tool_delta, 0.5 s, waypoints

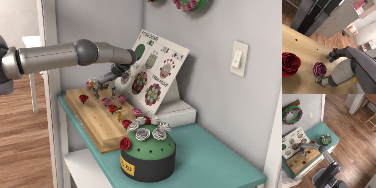R -139 567 1311, 0 100 -1, -100 0 6, 51, tips 13 9 104, 20 72 105, 5 72 105, -8 34 55. Base. Camera 1503, 1 39 92, 100 -3 0

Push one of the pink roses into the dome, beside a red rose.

R500500514500500500501t500498501i500500500m500499501r500500501 B500500500
